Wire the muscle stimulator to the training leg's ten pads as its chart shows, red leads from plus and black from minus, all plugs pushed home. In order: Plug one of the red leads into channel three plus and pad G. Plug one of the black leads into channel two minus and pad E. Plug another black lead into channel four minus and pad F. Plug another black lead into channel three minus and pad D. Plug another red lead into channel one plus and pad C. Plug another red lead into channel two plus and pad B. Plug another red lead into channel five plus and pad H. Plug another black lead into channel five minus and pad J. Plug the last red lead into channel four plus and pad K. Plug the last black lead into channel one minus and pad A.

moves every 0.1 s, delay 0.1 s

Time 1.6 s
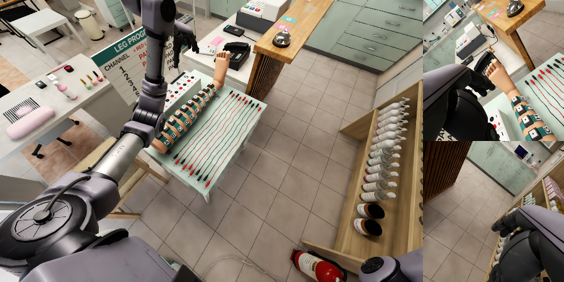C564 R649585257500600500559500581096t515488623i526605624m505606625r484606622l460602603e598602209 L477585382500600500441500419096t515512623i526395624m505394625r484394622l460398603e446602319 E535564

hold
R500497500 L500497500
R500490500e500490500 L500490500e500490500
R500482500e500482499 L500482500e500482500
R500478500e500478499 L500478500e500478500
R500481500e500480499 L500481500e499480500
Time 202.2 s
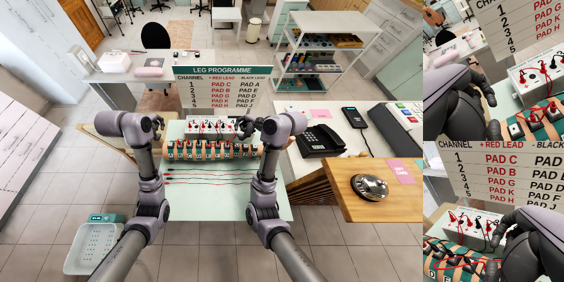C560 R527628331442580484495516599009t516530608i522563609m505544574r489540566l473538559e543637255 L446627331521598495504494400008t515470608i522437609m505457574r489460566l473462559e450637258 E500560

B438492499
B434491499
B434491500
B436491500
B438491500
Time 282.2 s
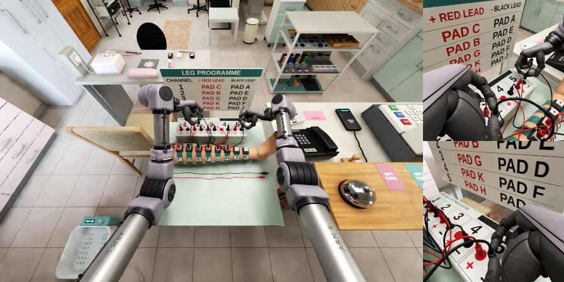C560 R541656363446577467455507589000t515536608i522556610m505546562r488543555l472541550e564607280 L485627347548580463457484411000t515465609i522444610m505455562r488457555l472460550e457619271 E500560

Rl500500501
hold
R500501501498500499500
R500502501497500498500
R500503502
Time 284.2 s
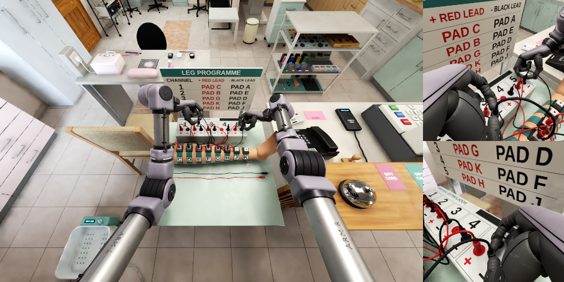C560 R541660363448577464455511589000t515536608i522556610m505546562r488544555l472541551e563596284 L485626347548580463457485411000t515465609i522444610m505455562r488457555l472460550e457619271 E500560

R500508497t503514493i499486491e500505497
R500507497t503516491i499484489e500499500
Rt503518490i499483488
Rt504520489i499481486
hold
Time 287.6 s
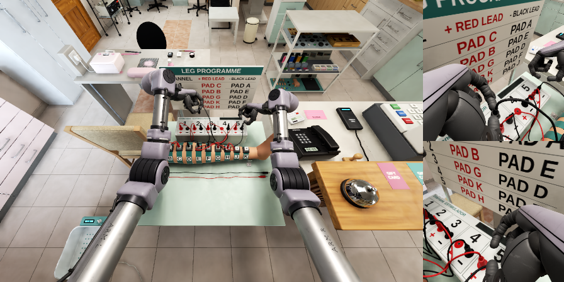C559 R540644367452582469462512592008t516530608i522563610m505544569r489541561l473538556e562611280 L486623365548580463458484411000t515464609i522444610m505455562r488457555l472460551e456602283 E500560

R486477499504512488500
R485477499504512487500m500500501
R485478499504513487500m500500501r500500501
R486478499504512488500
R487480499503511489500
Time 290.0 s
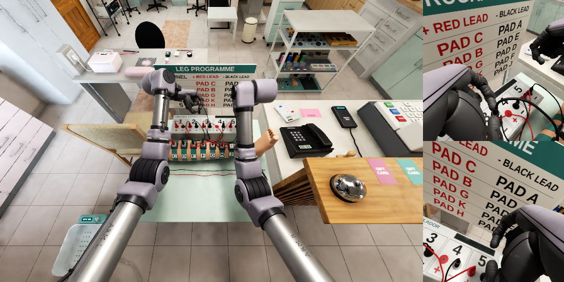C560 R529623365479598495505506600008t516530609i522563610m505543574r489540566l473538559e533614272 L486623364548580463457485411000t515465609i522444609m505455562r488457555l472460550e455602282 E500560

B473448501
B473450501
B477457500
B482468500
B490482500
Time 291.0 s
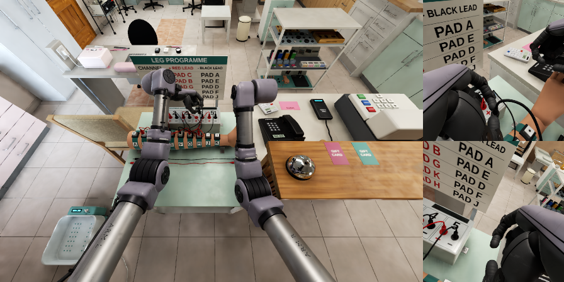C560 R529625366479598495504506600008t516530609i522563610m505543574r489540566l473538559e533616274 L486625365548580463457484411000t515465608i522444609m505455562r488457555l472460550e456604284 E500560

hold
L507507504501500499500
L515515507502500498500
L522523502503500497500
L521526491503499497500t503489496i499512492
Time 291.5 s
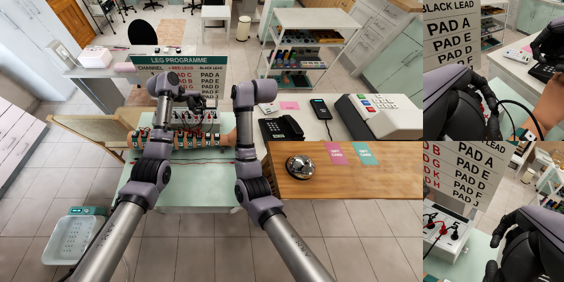C560 R529625366479598495504506600008t516530609i522563610m505543574r489540566l473538559e533616274 L491629367549579464457487411000t515465608i522444609m505455562r488457555l472460551e457603284 E500560

L515528475t503490496i499511493
L508525464t502491497i499510494
L503525469500500499500t502490496i499511493
L501525480t502488495i499513492
L500519491t502489495i499512492
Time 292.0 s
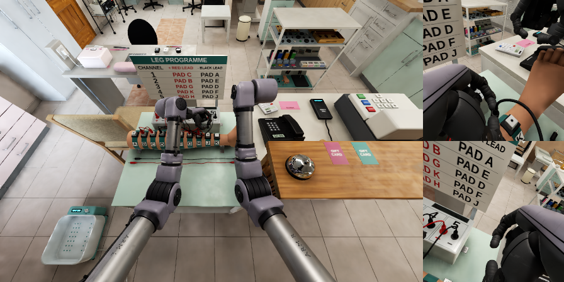C560 R529625366479598495504506600008t516530609i522563610m505543574r489540566l473538559e533616274 L496642355552579467458490410000t515465609i522444609m505455562r488457555l472460551e463622271 E500560

L500513496t502491496i499510493
L500507499t502490495i499509495
hold
hold
hold
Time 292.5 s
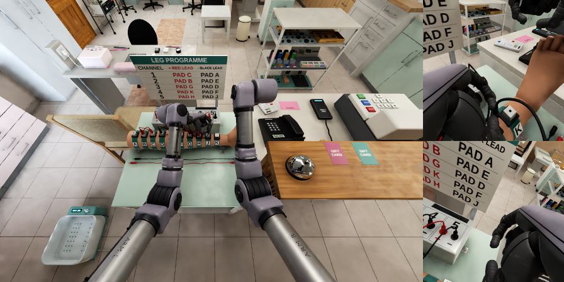C560 R529625366479598495504506600008t516530609i522563610m505543574r489540566l473538559e533616274 L497648353552579467457490410000t514464608i522444610m505455562r488457555l472460551e463625268 E500560

hold
hold
L499500500
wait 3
L500501500501500501500
L500502501
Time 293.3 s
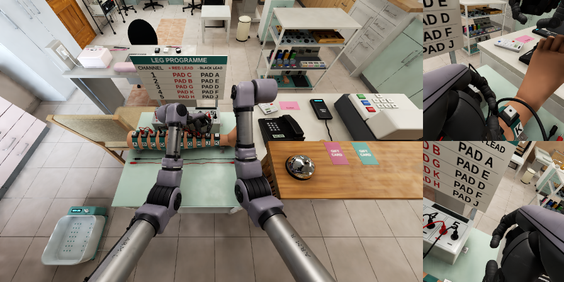C560 R529625366479598495504506600008t516530609i522563610m505543574r489540566l473538559e533616274 L496648353552579467457490410000t514464608i522444610m505455562r488457555l472460551e463625268 E500560

L501503500
L501504500
L500505500
L500505500
L500504500
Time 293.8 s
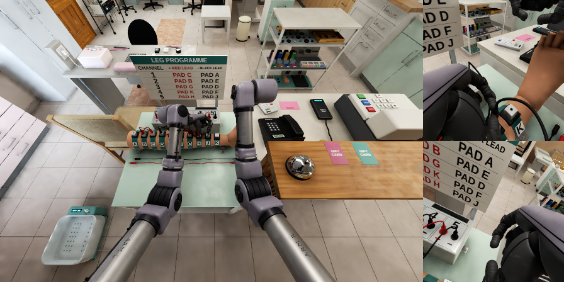C560 R529625366479598495504506600008t516530609i522563610m505543574r489540566l473538559e533616274 L496649353551579467457490410000t514464608i522444610m505455562r488457555l472460551e463625268 E500560

L500504500
L500503500
Lt502489495i499511494
Lt502487494i499512492
Lt503485493i499514491
Lt504482491i499517489
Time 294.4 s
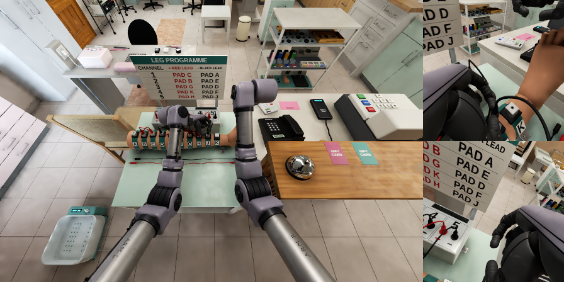C560 R529625366479598495504506600008t516530609i522563610m505543574r489540566l473538559e533616274 L496651353551579467457490410000t515464608i522444610m505455562r488457555l472460551e463626268 E500560

L500503499t504480489i499518487
L500504498t504479488i499519486
L500506498
L500507498
L500508498
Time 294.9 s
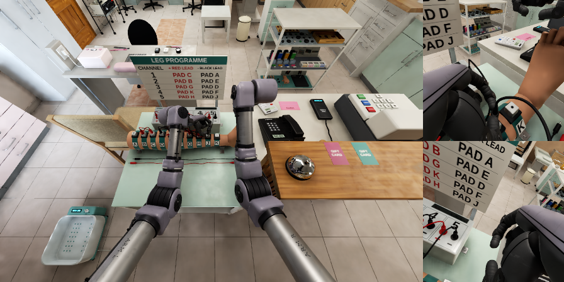C560 R529625366479598495504506600008t516530609i522563610m505543574r489540566l473538559e533616274 L496652353551580467457491410000t515464608i522444610m505455562r488457555l472460551e463626267 E500560

L500508498
L500509497
L500510496
L500511496
L500512496
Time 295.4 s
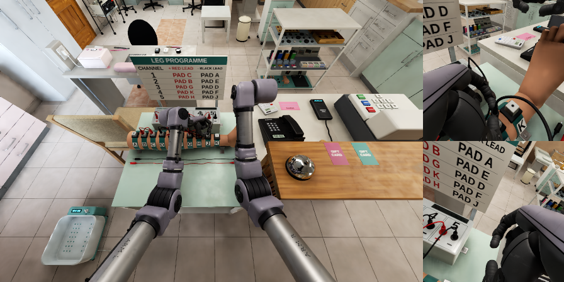C560 R529625366479598495504506600008t516530609i522563610m505543574r489540566l473538559e533616274 L496653353551580468457491410000t515464608i522444610m505455562r488457555l472460551e463627267 E500560

hold
hold
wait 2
Lt504482491i499517489m500500502r500500501
L500505497t502492496i499507495m500501505r500501505l500502504
L500503497t501503500i500497499m500500508r500503507l501502506
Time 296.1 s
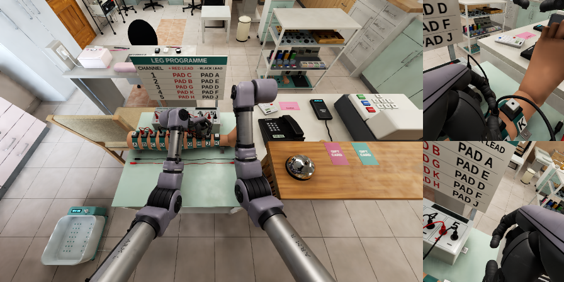C560 R529625366479598495504506600008t516530609i522563610m505543574r489540566l473538559e533616274 L496654352551580468457491410000t514464608i522444610m505455562r488457555l472460551e463627267 E500560

L500502497t501506501i501493500m500502509r500501506l500501506
L500501498t501508501i501493500m500501507r500501506l500501505
L500498500t500505501i500494501
L500492501i500499500r500501503
L500487500t500499500
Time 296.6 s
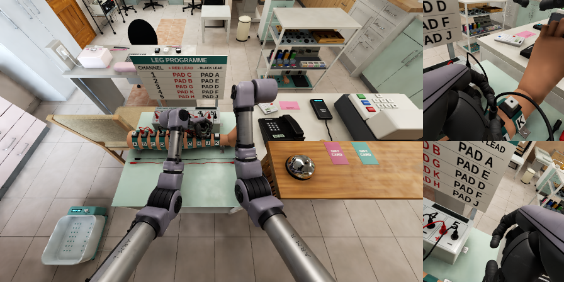C560 R529625366479598495504506600008t516530609i522563610m505543574r489540566l473538559e533616274 L496655352551579467457490410008t516470608i522437609m505457573r489459564l473462558e463627267 E500560

L499480500t500499500
L497474500501499501500i500501500
L487471499502495505500
L476472498502491509500
L469477497502489511500
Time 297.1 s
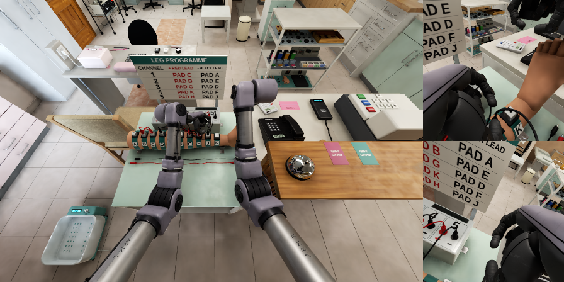C560 R529625366479598495504506600008t516530609i522563610m505543574r489540566l473538559e533616274 L494643352550582470460491409008t515470609i522437609m505457574r489460566l473462559e464626267 E500560

L468480497503489511500
L468483497503488512500
L467484498503488512500
L468485498503488512500
L468485498503488512500
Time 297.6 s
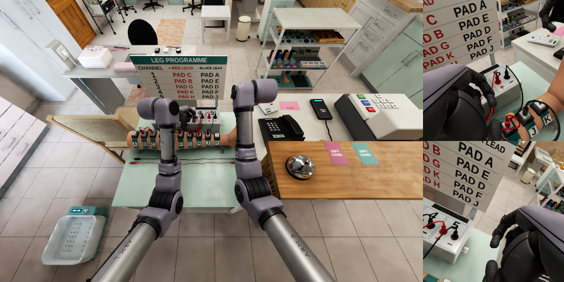C560 R529625366479598495504506600008t516530609i522563610m505543574r489540566l473538559e533616274 L477633351537592484483490402008t515470609i522437609m505457574r489460566l473462559e464627266 E500560

L472486498502490511500
L475488499502491509500
L481491499502493507500
L487494499501495505500
L494497500500498503500
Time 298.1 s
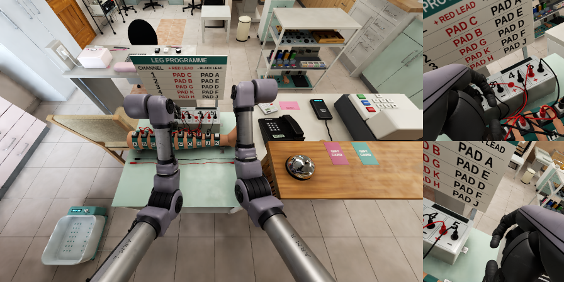C560 R529625366479598495504506600008t516530609i522563610m505543574r489540566l473538559e533616274 L463627350524597494501493400008t515470609i522437609m505457574r489460566l473462559e464627266 E500560

hold
L500500500500500501500
hold
hold
hold
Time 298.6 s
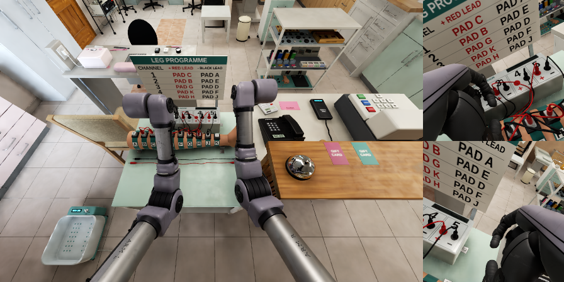C560 R529625366479598495504506600008t516530609i522563610m505543574r489540566l473538559e533616274 L460626350520598495505494400008t515470609i522437609m505457574r489460566l473462559e464626267 E500560

hold
hold
hold
R499500500
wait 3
B498503500
B491510500
R500500500 B482521500
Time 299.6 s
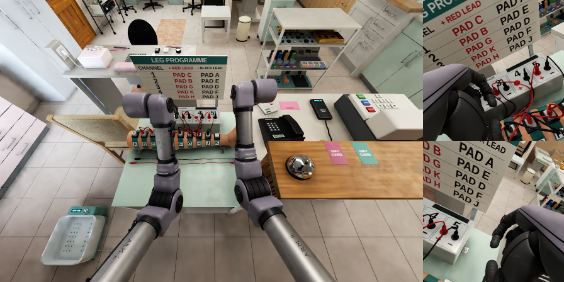C560 R528625366479598495504506600008t516530609i522563610m505543574r489540566l473538559e533616274 L460625350520598495505494400008t515470609i522437609m505457574r489460566l473462559e464627267 E500560

B473531501
B466539501
B461544500
B458547500
B459546501
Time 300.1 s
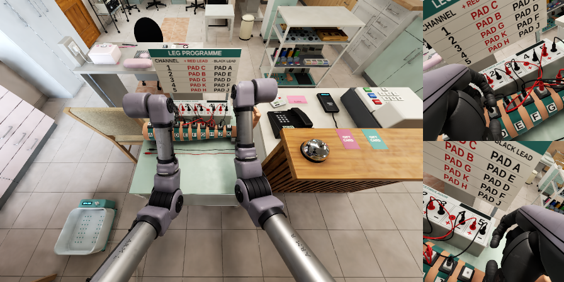C561 R524626359479598495505506600008t516530609i522563610m505543574r489540566l473538559e531616270 L456626344520598495504494400008t515470609i522437609m505457574r489460566l473462559e461627263 E500560

B462542501
B468536500
B476527500
B485517500
hold
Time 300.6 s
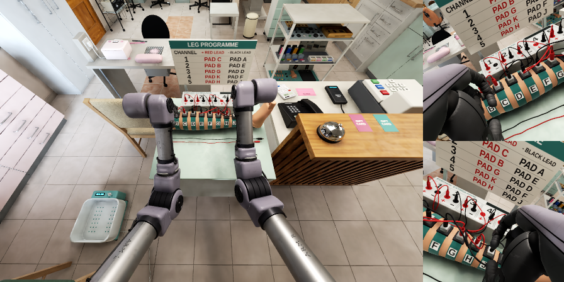C560 R527624361479598495505506600008t516530609i522563610m505543574r489540566l473538559e532614270 L458624346520598495504494400008t515470609i522437609m505457574r489460566l473462559e463625263 E500560

hold
hold
hold
hold
R501501500 L499501500
R508507497500501497500 L495507501500499503500
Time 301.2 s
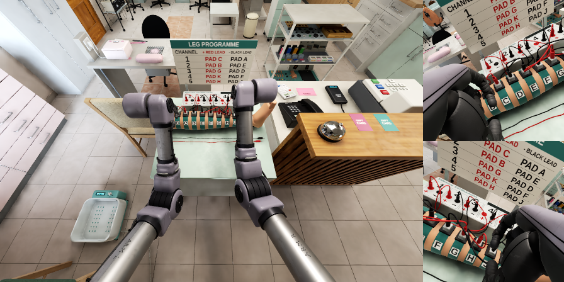C560 R528624362479598495505506600008t516530609i522563610m505543574r489540566l473538559e532614270 L460624347520598495504494400008t515470609i522437609m505457574r489460566l473462559e463625263 E500560

R517514494501503494500 L489514502501497506500
R525521491501504491500 L484521502501496508500
R531526489501505489500 L479526502502495510500
R535530488501505488500 L477529503502494513500
R539533487501506486500 L475533504502494514500
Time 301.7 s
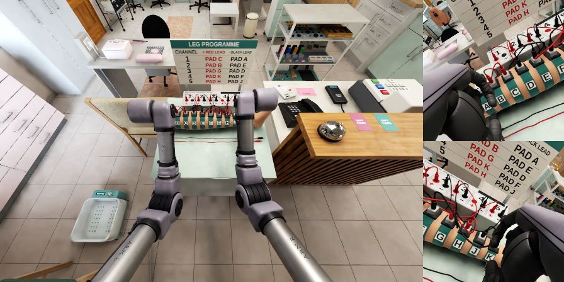C560 R538632359490600498511503599008t516530609i522563610m505543574r489540566l473538559e533621266 L453632348510599497510496401008t515470609i522437609m505457574r489460566l473462559e462629260 E500560

R538533488502506486500 L475533504502494514500
R536534489502506485500 L474534504502494515500
R536537489501505484500 L475536504502494516500
R534539491501505483500 L477538505502495517500
R528540494501503483500 L481540505502496518500
